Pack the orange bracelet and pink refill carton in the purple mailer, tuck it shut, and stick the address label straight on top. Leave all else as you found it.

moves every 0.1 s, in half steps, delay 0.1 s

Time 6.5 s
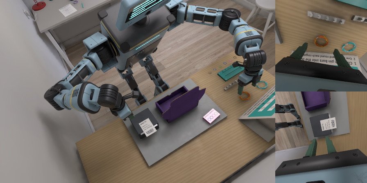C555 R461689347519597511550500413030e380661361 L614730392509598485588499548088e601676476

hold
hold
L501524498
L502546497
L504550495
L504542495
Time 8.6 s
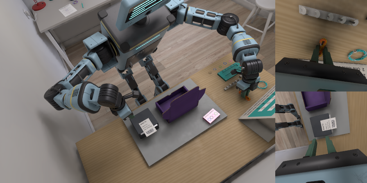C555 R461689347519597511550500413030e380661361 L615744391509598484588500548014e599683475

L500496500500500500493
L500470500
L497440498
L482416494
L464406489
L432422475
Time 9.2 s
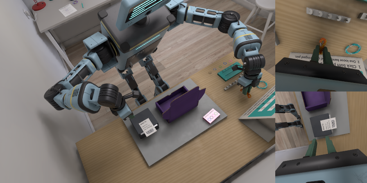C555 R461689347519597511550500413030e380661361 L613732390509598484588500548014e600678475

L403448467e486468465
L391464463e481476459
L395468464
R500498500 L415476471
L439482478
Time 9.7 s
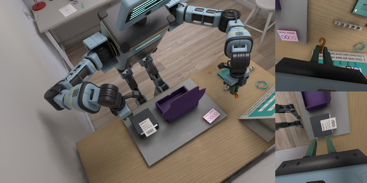C555 R460689347519597511550500413030e380661361 L589717382509598484588500548014e596670465

L464490489
L482496494
hold
hold
hold
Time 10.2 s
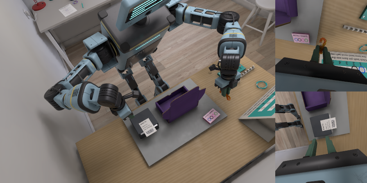C555 R461688347519597511550500413030e380661361 L580714378509598484588500548014e593669461

hold
L479490515
L455476532
L433464545502500501500
L416462551
L401470544
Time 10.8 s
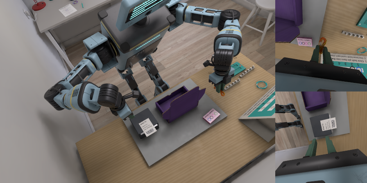C555 R461688347519597511550500413030e380661361 L571710384509598484588500548014e594667463

L393486531
L389508511
L388528491
L394544480500498500500
L404552475
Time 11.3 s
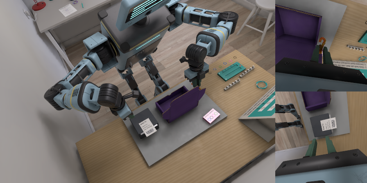C555 R461688347519597511550500413030e380661361 L543709390509598485588500548014e588666454

L431566479e461526459
L459578488
L482578494
L492570497
L496558499
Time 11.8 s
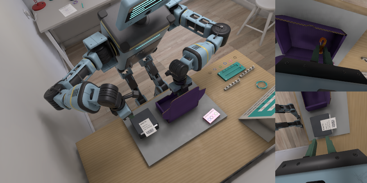C555 R461688347519597511550500413030e380661362 L526727385509598485587500549014e579674444

L498546499
L500526500
L502508501500500500540
L502500501
hold
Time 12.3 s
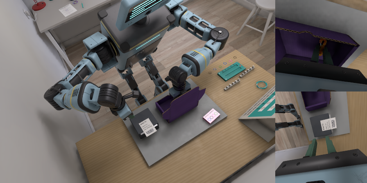C555 R461688347519597511550500413030e380661362 L526737385509598485587500549020e578680444

hold
hold
hold
hold
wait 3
L500468500
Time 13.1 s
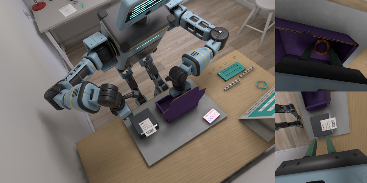C555 R461688347519597511550500413030e380661362 L526737385509598485587500549054e578680444

L502436501
L505414511
L510412520
L514430522
L518454526502498501522
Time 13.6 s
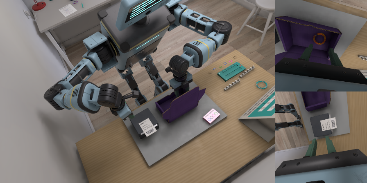C555 R461688347519597511550500413030e380661362 L527718388509598484587500549054e580671445

L535466530503488507500
L553472533502476511500
L567488527504462515500
L576506518505452521500
L579514513505448524500
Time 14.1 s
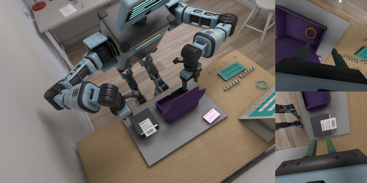C555 R461688348519597511550500413030e380661362 L540712396503599488574506567076e590668456

L579514510505448524500
L574514504506448522500
L566514494506448522500
L553514482505448524500
L544514470505446521500e505510511
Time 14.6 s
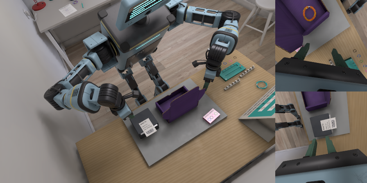C555 R461688347519597511550500413030e380661362 L560715396486598490530514594076e598675470

L532514456505446521500e496508492
L521512444504448522500
L509514433504448522500
L502514422505448521500
L497512416505448521500
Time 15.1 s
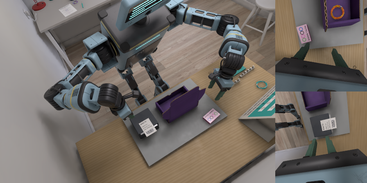C555 R461688347519597511550500413030e380661361 L567719382472595484477510597076e596678466

L496512418505450521500
L495510432503460517500
L496508450501472513500
L498504472500482507500
L501502486
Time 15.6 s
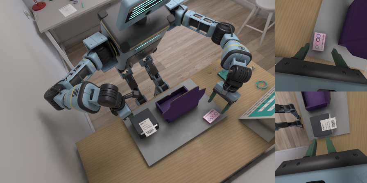C555 R461688347519597511550500413030e380661361 L566722364464590475443500582076e588681454

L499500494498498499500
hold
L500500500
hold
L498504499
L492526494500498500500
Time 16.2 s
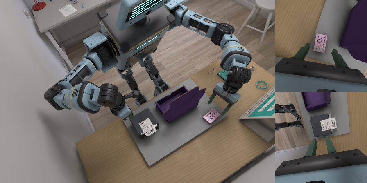C555 R461688347519597511550500413030e380661362 L566722363465590474441500581076e587681453

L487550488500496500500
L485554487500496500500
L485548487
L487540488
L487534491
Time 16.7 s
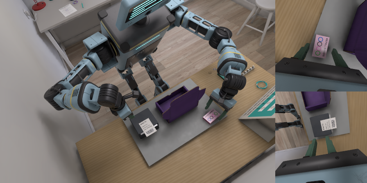C555 R461688347519597511550500413030e380661361 L563733360466590473439500579076e584686451

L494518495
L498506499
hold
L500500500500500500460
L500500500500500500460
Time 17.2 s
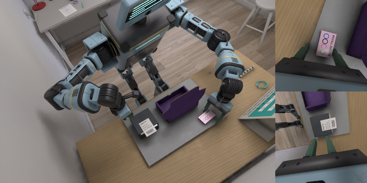C555 R461688347519597511550500413030e380661362 L561738359466590473439500579076e582688450

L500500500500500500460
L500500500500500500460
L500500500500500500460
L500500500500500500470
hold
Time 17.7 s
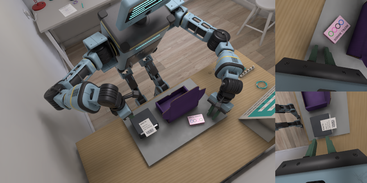C555 R461688347519597511550500413030e380661362 L561738359466590473439500579016e582688450

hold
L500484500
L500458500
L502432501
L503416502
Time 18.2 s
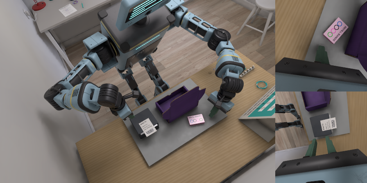C555 R461688347519597511550500413030e380661362 L561733359466590473439500579000e583686450

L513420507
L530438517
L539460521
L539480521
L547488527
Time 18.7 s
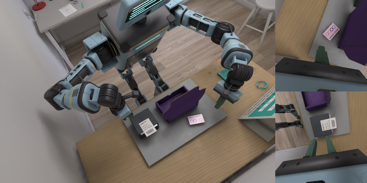C555 R461688347519597511550500413030e380661361 L567715362466590473439501579000e586677452

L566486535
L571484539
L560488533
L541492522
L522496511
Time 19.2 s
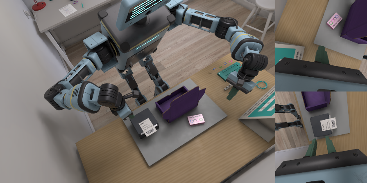C555 R461688348519597511550500413030e380661362 L582712371466590473439500579000e593676460

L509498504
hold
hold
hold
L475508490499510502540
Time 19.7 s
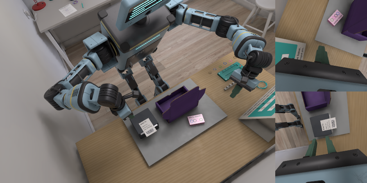C555 R461688347519597511550500413030e380661362 L585711372466590473439500579000e593676461

L448518477499522504540
L424528465498532506540
L409532459497540508540
L402534458497544508540
L406532459497542508530
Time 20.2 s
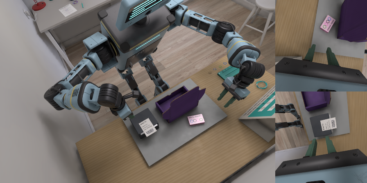C555 R461688347519597511550500413030e380661361 L570716365456588481459499591045e586679451

L425526468496534505500
L445518477498524503500
L469510488499514502500
L486506492499506502500
hold
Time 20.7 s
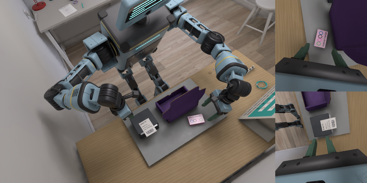C555 R460688347519597511550500413030e380661361 L552722358448585493486500599075e570680437

hold
hold
L490524497
L481548496
L476554495
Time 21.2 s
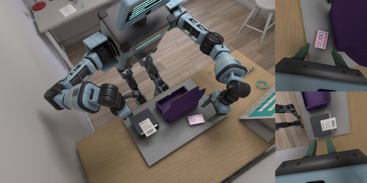C555 R461688347519597511550500413030e380661362 L551725357448585493487500599075e569681437

L479544495
L481538499
L484530498500500500460
L490518497500500500460
L496504499500500500460
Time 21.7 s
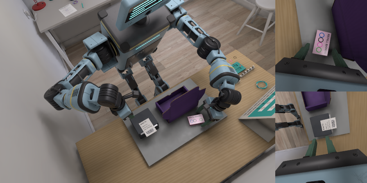C555 R461688347519597511550500413030e380661361 L545737356448585493487500599068e566687436

L500500500500500500460
L500500500500500500490
L500500500500500500490
L500494500500500500490
L500470500
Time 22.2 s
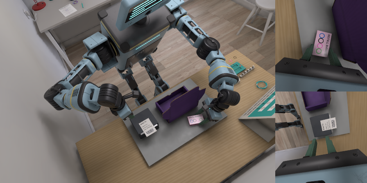C555 R461688347519597511550500413030e380661362 L545737356448585493487500599048e565687436

L502442501
L506420505
L517414510
L548428525
L577450541
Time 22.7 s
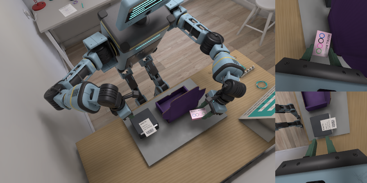C555 R460688347519597511550500413030e380661362 L548719358448585493487500599048e569680437

L596468552
L602482557
L604486558
L599488554
L580490543
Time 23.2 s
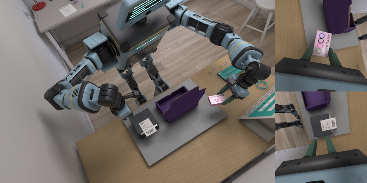C555 R461688347519597511550500413030e380661362 L574712372448585493487500599048e583677449

L556494531
L533496519
L516498509
hold
hold
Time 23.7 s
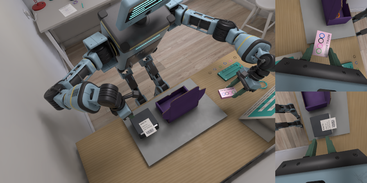C555 R461688347519597511550500413030e380661362 L586711379447585493487500599048e588675453

L500500500
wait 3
B495502498
B484506493
B470511487
B458515482
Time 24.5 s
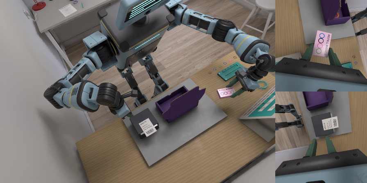C555 R458689351519597512549501413030e378661365 L583711380447585494488499599048e587675455

B452518479
B454517480
B462514483
B475509489
hold
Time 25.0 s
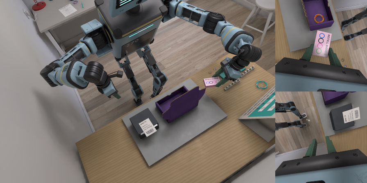C555 R442688377520597509542500409030e364661395 L570710398447585497495500600048e579675471

hold
hold
hold
hold
hold
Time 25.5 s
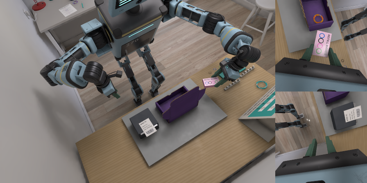C555 R442688377520597510542500409030e363661398 L569711397447585498496500600048e578675472

hold
L497500498500498500500
L480498498500486500500
L463496496500470500500
L444492497500454500500
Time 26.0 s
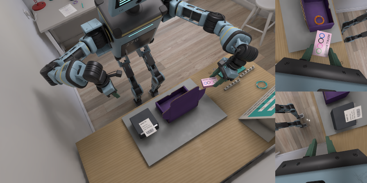C555 R442688377520597510542500409030e363661398 L566710397448585494488500599048e579676474

L432490497499444502500
L423488496498438503500
L419488495501434503500
L419488495501434503500
L423490496499436502500
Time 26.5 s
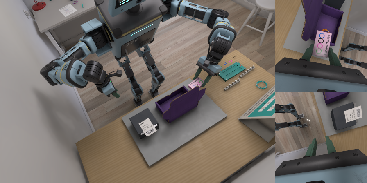C555 R442688378520597510542500409030e363661399 L547708396460585467437500578048e588680485

L426492495499436502500
L428496492502436501500e477496465
L429502486502434501500
L432510473502430501500
L434518463502424501500
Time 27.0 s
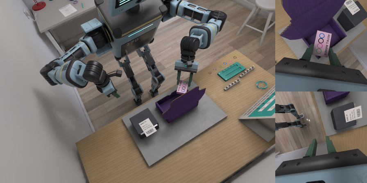C555 R442688378520597510542500409030e363661399 L527707393486585449404500527048e584678479

L436526452500422500500
L440532445498422499500
L451546450500432500500
L462562458500446500500
L477576472499466502500
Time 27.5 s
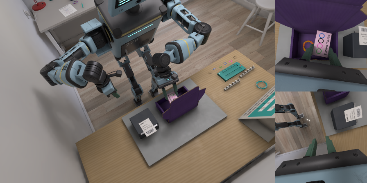C555 R442688377520597510542500409030e363661398 L511717380521585452408500460048e559679458

L492582486
L503576495500498500500
L503560499
L500538500
L500516500500500500510
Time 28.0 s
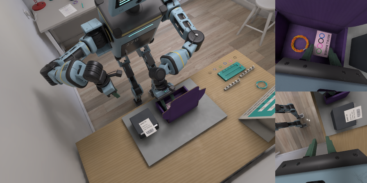C555 R442688378520597510542500409030e363661398 L509735377526585454413500451048e550688455

L500504500
hold
hold
hold
hold
hold
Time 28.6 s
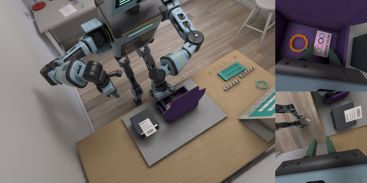C555 R442688377520597510542500409030e363661399 L509736377526585454413500451057e550689455

hold
R530502485500498500500 L501470503
R563506468 L500438504501498503500
R592510452500496500500 L504410509502496508500
R609512442500494500500 L510402515506492517500
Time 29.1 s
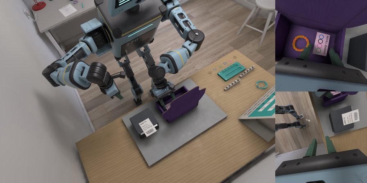C555 R448689374520597510543501410030e369660395 L509730377526585454413499451058e551686455

R618512440497494501500 L524424522511484537500
R619510438497496501500e626486473 L536456529515476553472
R618510440498496499500e630486482 L544472531518472560500
R612510441498496499500e629488496 L544472528518472562500
R595510450498496499500e622494503 L542472527518470562500
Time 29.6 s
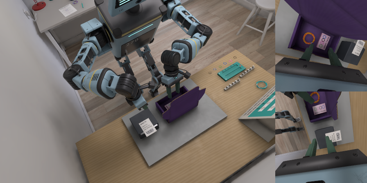C555 R480692358519597512548501412030e402658386 L516712384499594465428475436043e562684460

R576504459497496498500 L542470527518470562500
R544502477 L544466528519472565500
R515502490 L545466527519472565500
L543464521517470564500
R498500499 L543464514517470564500
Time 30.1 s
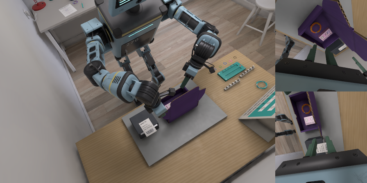C555 R497694350519597512550500413030e424657387 L528703392451584474471457415030e573692471

L545466503517472564500
L543466491517472564500
L540466475517472564500
L542468462518472562500
L538470455518472560500
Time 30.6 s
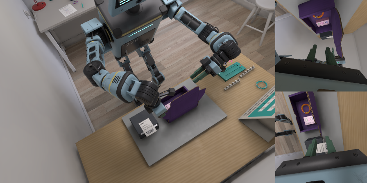C555 R496694350520597511550500413030e424657387 L540693391418547466521469407030e576700478

L537472454515474556500
L529480464511480544500
L520486475508486530500
L512492484506492517500
L505496491502496508500
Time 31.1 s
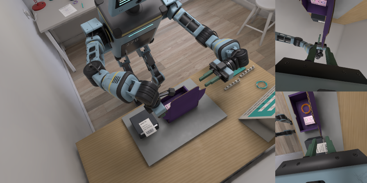C555 R496694350520597511550500413030e424657387 L549687381413513453548497412030e572703476

hold
hold
hold
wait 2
R501500498
hold
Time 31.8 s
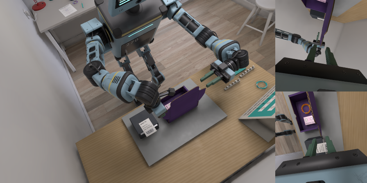C555 R496694350520597511550500413030e424657387 L550686380413510451549500413030e572703475

hold
R498500499
hold
R500502500 L498500499
R503516499 L486500492
R504534500 L472502481
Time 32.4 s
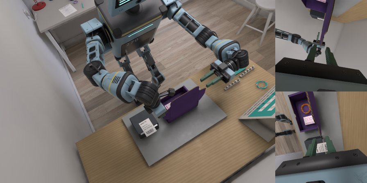C555 R496694349520597511550500413030e424657387 L549686380413510451549500413030e572703475

R506544501 L463504476
R508544502500502500500 L462504477
R509542505 L465504481
R509538505500500500470 L468504483500500500470
R505526503 L478502487
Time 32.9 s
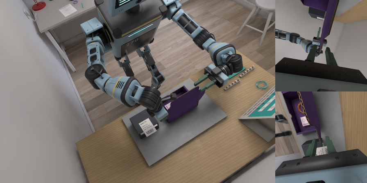C555 R498704350520597511549500413030e424662386 L540687374413510451549500413030e568704472

hold
L500500500
hold
L500500504490500494500
L499502506478500487500
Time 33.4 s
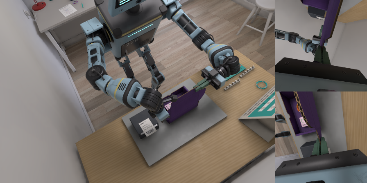C555 R499708351520597511549500413002e424664386 L538687372413510451549500413002e566704470

L497502510467500480500
L496504511459500475500
L495504513453500474500
L495506513451500473500
L494508510449502472500
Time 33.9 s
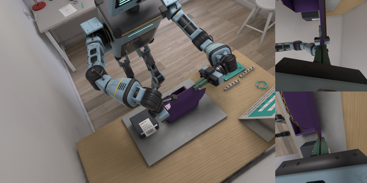C555 R499708351520597511549500413002e424664386 L536688375416510447546463419002e567709474

L495508509451502473500
L495510509451500473500
L497510510451500473500
L498512508451500473500e486526508
L499512506451500473500e484526507
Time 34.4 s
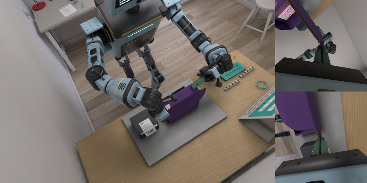C555 R499708350520597511549499413002e424664386 L535690377417506444530421446002e566715478

L499512506451500473500e486522508
L500514504451500473500
L501514503451500473500
L499514502451498473500
L500514500451498473500
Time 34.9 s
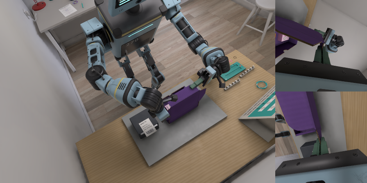C555 R499708351520597511549500413002e424664386 L534694379418501443506401488002e562721480

L501512498451498473500
L502512497453498474500
L504512498453498474500
L504510498460498478500
L502506497470498484500
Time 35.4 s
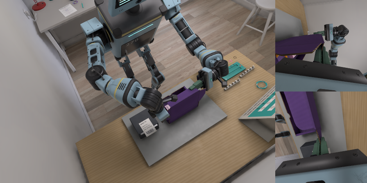C555 R499708350520597511549500413002e424664386 L534697378418497443481407532002e559723479

L501500498492500498500
L499494502515500509526
L500490504533498520500
R500500500500500500500 L500488504545500527500e506500506
L498490503550500530500e506496501
